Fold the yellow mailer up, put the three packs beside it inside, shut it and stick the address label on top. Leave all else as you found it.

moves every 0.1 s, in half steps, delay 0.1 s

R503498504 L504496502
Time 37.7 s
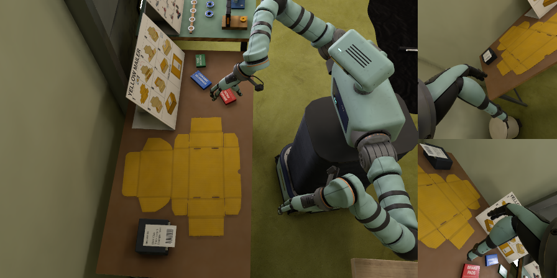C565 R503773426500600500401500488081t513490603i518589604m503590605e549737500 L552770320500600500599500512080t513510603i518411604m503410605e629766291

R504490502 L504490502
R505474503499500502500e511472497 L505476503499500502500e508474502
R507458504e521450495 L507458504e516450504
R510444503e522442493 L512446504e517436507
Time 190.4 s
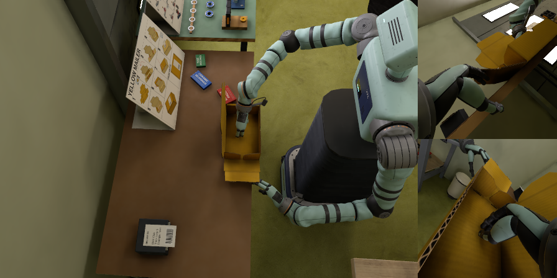C565 R519838420497600493467493406004t513531603i518548605m504547605e572790500 L531837361435556551544583465060t513497605i518424605m503425605e640825330

L487448521487528485500m500499500
L487450523485528485500
Rt501491503 L487456523483528487500
L487460525483528487500i499499500m500501500
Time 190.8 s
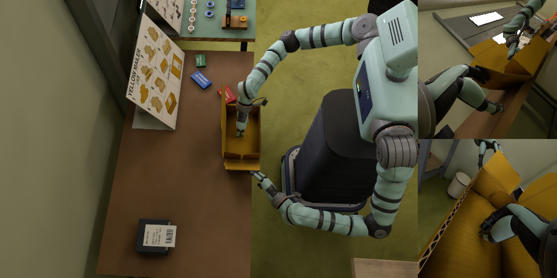C565 R519838419497600493467493406004t513531604i518548605m504547605e572790500 L529827365453568556543573447060t513497605i518425605m503424605e628814311

L488464527483528487500
Rt501491502 L490468527481528489500
L490470527481528489500
L488472527481528489500i501498500
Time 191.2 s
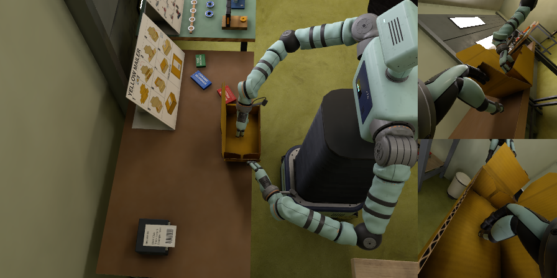C565 R519838419497600493467493406004t513531604i518548605m504547605e572790501 L527821371472580553536560429059t513497605i517426605m503424605e612802302

Rt501491502 L486474527481526491500
L484476529482526493500
L484476531480528493500
L488480533480526493500i500498500
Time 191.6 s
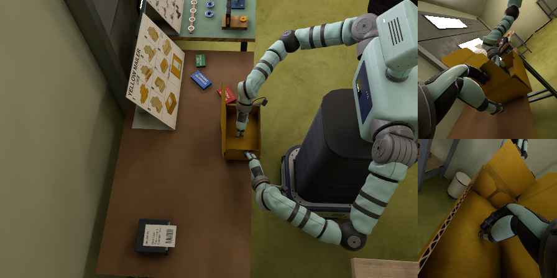C565 R519838419497600493467493406004t513531604i518548605m504547605e572790501 L524816377487588545523547415059t513497605i518425605m503424605e596794303

Rt501492502 L494486538484520495500i500497500
L501492544488514497500
L505496548488510499500
L505500548488510499500
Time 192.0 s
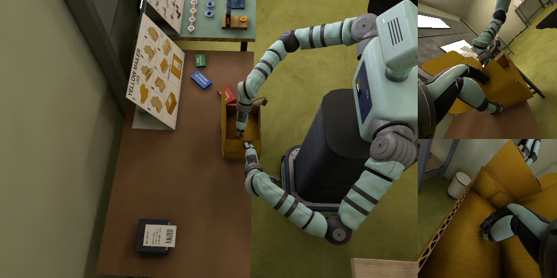C565 R519838419497600493467493406004t513531604i518548605m504547605e572790501 L524815385495593536513536408059t513497605i517426606m503424605e585789307

L506514540486512499500
L506528532484512499500
L504532528482510499500i501497500
L506530526482510499500t500498500i501502500m500503500
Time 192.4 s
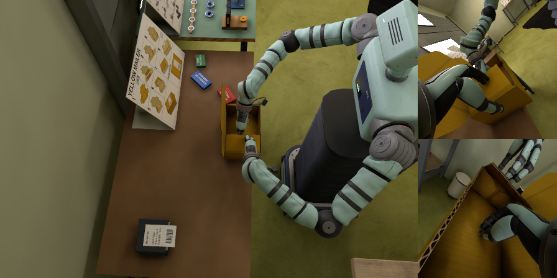C565 R519838420497600493467493406004t513531604i518548605m504547605e572790501 L525820392499597525505525403060t513497605i518423605m503425605e579789313

L505524516486508499500t500496500i500504500m500504500
L502518506488504501500
L504516502488500501500
L504516502488500501500t500488499i500508500m500506500
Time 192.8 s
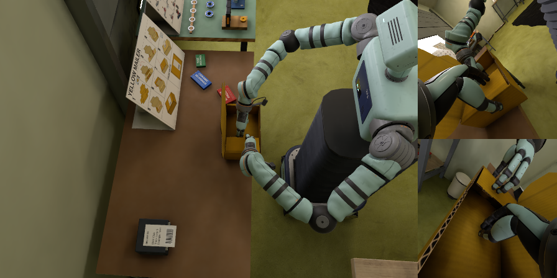C565 R519838420497600493467493406003t513532604i518548605m504547605e572790501 L526825394500599515502515401054t513494605i518427605m503427605e576788315

L504516502490502501500t501478497i500515499m501509499
L504516500490502499500t501479497i500515499m501510499
L502514500490502499500t502477494i499515497m501511498
L500514500492500498500t503479495
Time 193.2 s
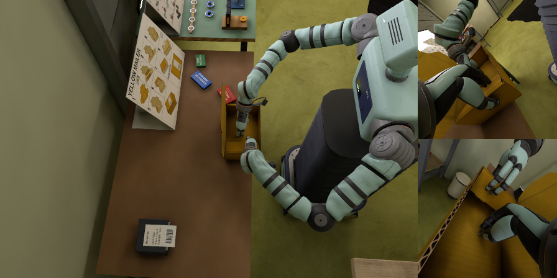C565 R519838419497600493467493406004t513531604i518548605m504547605e572790501 L526828393500600507501507400031t512482604i518439605m504437604e575788316

L500516500492500500500t503479495i500512497m500509499
L500518502492500500500t502488498i500505499m499505500
L500516502494500498500t501494499i500501500m499501501
L500514502494500498500t501499500i500496501m500497501
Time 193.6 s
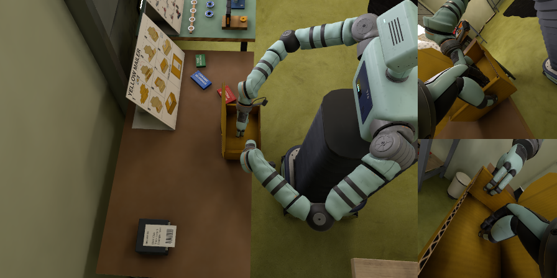C565 R519838419497600493467493406004t513531604i518548605m504547605e572790501 L526831392500600502501502400020t513477603i517445603m503443604e574787317

L500510502t501501500i500495501m500497501
Lt501503501i500496501m500498501
Lt500503501m500499501
Lt500503501i501498501m500499501
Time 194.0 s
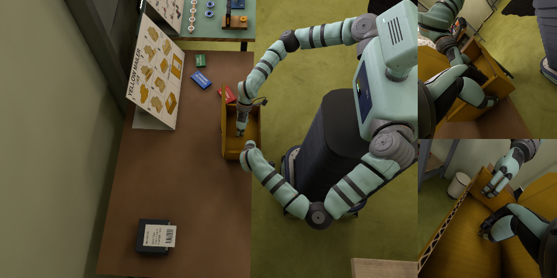C565 R519838420497600493467493406003t513532604i518548605m504547605e572790501 L526833392500600500501500400028t513480604i517439605m503439605e574788317

Lt500503500i500498500
Lt500504500i500497500m500497500
Li500498500m500497500
Lm500497500
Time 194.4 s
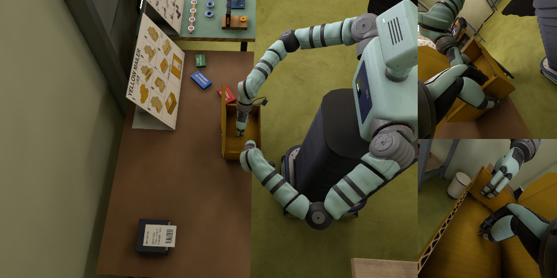C565 R519838420497600493467493406003t513532604i518548605m504547605e572790501 L526833392500600500501500400035t513484604i518436605m503436605e574788317

hold
hold
L498506500500498500500t500497500
L498512500500496500500t500496500i500503500m500502500
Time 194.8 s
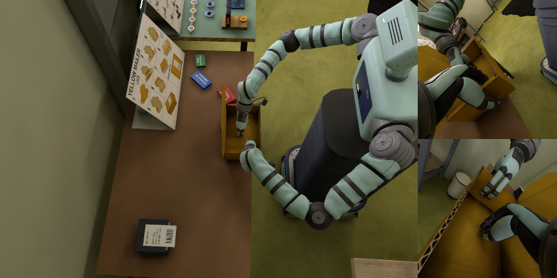C565 R519838420497600493467493406003t513532604i518548605m504547605e572790501 L526833392500600500501500400037t513484604i518436605m503434605e574788317

L498516500500496500500t500493499i500505499m500503499
R504508502t500491502 L498516498500496500500
R504476502500498500500 L498510498t500495500i500504500m500503500
R506438506500496500500t500487502i500503500m500504500 L500506498t500496500i500503500
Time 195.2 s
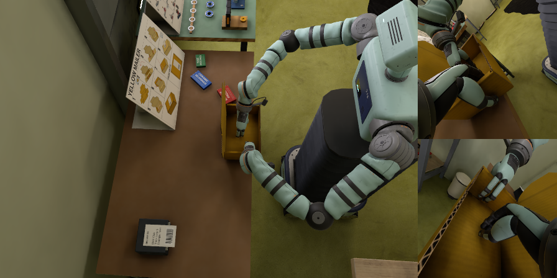C565 R519837420498600494468493406008t513527605i518548605m504547605e572789501 L525837392500600501504501400028t513479604i518439605m503437605e575790318

R511416519504494498500i500509500m500509500 L502504498t500495499i500504500m500503500
R518420535508490498500t500496499i500510500m500510500 L504502496t500493498i500506499m500504499
R523432551508488498500i500508500 Lt501492498i499507499
R524446563508486498500 L502498496t501492498m500505499
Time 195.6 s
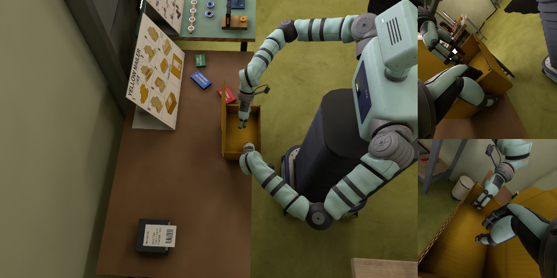C565 R522820427498600498474497403025t513520605i518557605m504557605e570779509 L525837391500600501504501400025t513477604i518440605m503438605e575790317

R527464575506486498500t500500499 L502496494t501491498i500508499
R529488578502488498500 L502496496t501489497i500508498
R526524563500492498500 L502494498t502487497i500509498m500505499
R518554541500494498500 L502492498t502486496i499509498m500505499
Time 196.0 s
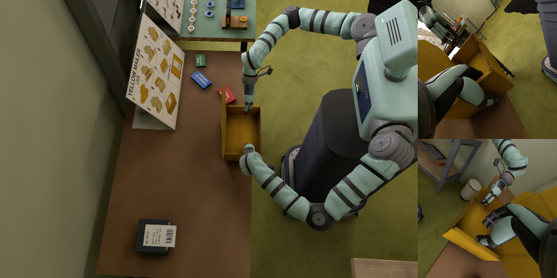C565 R527818442499600500482499402026t513520604i518559605m504558605e577777521 L525837390500600500504500400024t513477604i518442605m503439605e576789317

R509562521 L502494498t502485496i499510498m500505499
R504554506 Lt502484495i499511497m500506498
R502532500
Lt502482494i500512496m501507498
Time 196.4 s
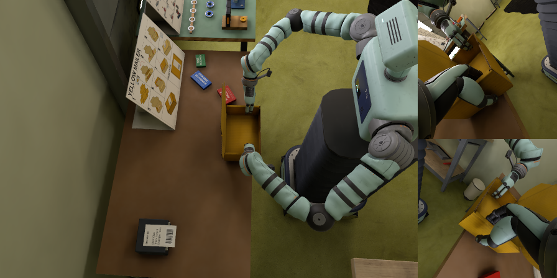C565 R528830445500600500484500401026t513520604i518559605m504558605e580783521 L525836390500600500504500400023t513477604i517442605m503440605e576789316

Lt502481494i500513497
Lt502480493m500507498
Lt502479492i500514496m500508498
Lt503477492i499515495
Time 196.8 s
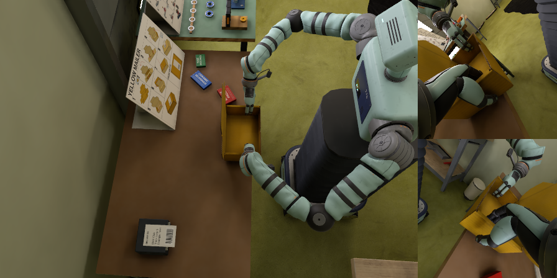C565 R528830445500600500484500401026t513520604i518559605m504558605e580783521 L525836390500600500504500400022t513476604i518443605m503441605e576789316

R504498498 L502496498506500500500
R506498498 L502494498512500501500t503476491i499516495m500509498
R506496498500502500500 L502494498514500501500t503476490i500517494m500510497
R506496498 L502492496514502501500t502477490i500518494m500510497
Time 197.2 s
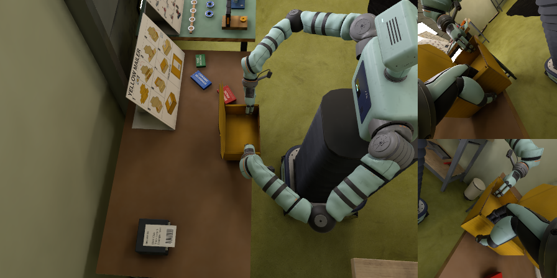C565 R529830445500600500483500401026t513520604i518559605m504558605e580783521 L525836390500600508504508400011t514469602i517446604m503444605e578791315

R506498498 L502494496512500501500t502479491i499518494m501509497
R506498498 L502496496i499516494m501507498
L502498496504500500500t502482492i499517493m500508497
L502496496504500500500t502481491i500517493m500509497
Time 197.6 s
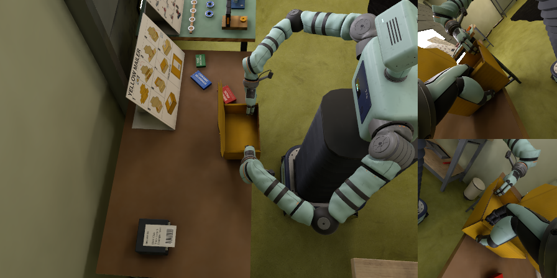C565 R530830444500600500483500401026t513520604i518559605m504558605e580783522 L525835389500599514504514401004t514465602i517450604m504448604e580792314

Lt502480491i500517493
hold
hold
hold
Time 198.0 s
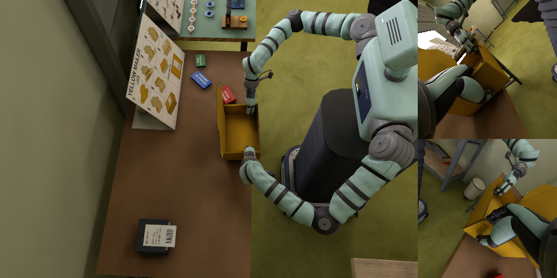C565 R530830444500600500483500401026t513520604i518559605m504558605e580783522 L525835389500599515504515401004t514465602i518450605m503448605e580792314

hold
L502502502496500500500
L502506502490500501500
L502506502486500501500
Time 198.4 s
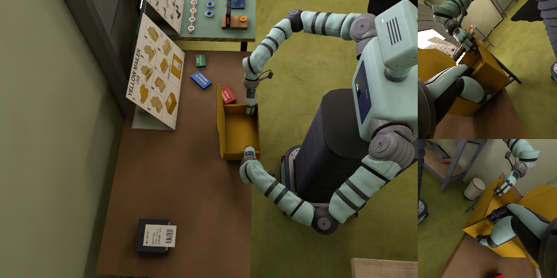C565 R530830444500600500483500401026t513520604i518559605m504558605e580783522 L525836389500599512504512401004t514465602i518450604m503448605e579792314

Rt500503500i500497500m500498500 L502506502486500501500
Rt500505500i500495500m500496500 L502504502486498499500
Ri500495500m500496500 L502504502488498499500
Rt500504500i500495500m500496500 L502504502492500500500
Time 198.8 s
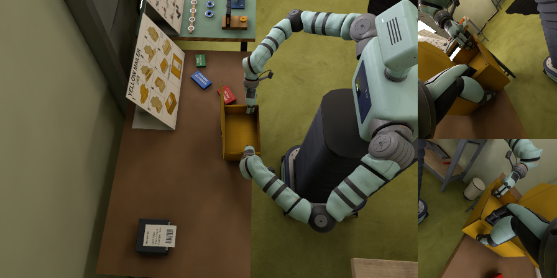C565 R530830444500600500483500401018t513524604i518555605m504555605e580783522 L525837389500600501505501400004t514466603i518450604m504449604e577790316

Rt500504500i500495500m500496500 L502504500
Ri500495500m500496500
Rt500504500i500495500m500496500
Rt500499500i500495500m500496500
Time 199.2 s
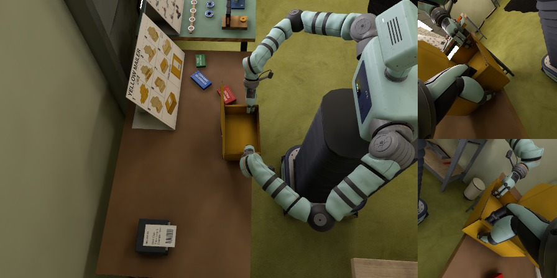C565 R530830444500600500483500401010t513527605i518549606m504550605e580783521 L525837389499600500504500400004t513466603i518451604m504449604e576789316

Ri500494500m500496500
Ri500494500
Rt501513497i499493497m500497499
R490498493500502500500t502524491i499487492m500494496 L490504493
